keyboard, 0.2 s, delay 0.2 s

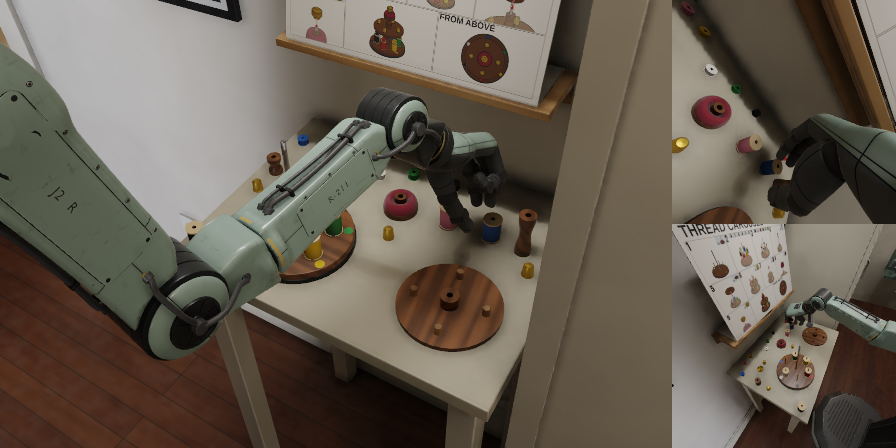R 151 719 745, 32 93 -20, 52 1 85, 41, tips 19 26 149, 31 86 150, 8 86 150, -13 48 80. Camera 800, -5 70 71, 100 8 0

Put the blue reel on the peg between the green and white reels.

> d6 f5 w3 e2
